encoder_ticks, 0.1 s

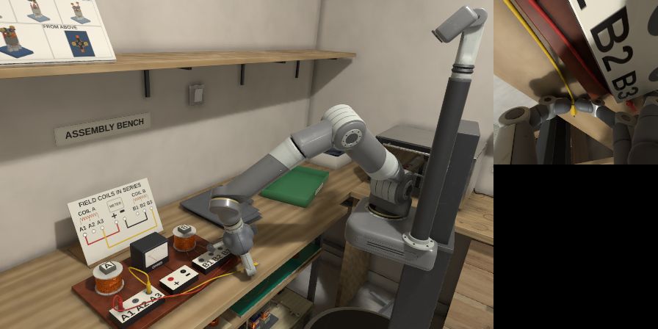R joints -68 47 -28 91 -6 78 58, 409 369 5, -17 -30 -94, 72 -68 9, 5, tips 0 -19 155, 30 119 162, 0 9 160, -30 119 162. Torso joints 656. Base. Camera -45 1245 743, 45 -82 -36, -87 -50 5
1270,2586,1734,3086,1976,2940,2711,5,0,-19,155,30,119,162,0,9,160,-30,119,162,656,0,0,2048

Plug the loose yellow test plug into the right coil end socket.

1267,2582,1730,3085,1966,2951,2713,0,0,-6,150,30,111,168,0,-14,144,-30,111,168,656,0,0,2048
